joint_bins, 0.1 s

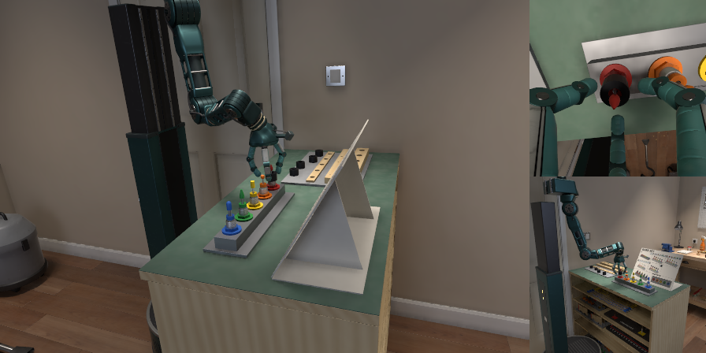R joints 34 10 97 43 -100 100, 430 -140 954, 7 0 -100, -57 -82 -4, 56, tips 0 -37 153, 32 18 153, -31 18 153. Torso joints 831. Base. Camera 905 -1141 1332, -41 85 -33, 91 42 -7

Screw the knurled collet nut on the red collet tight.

127 131 124 128 123 122 98 128 128 128 128 128 128 128 128 128 128 128 128 128
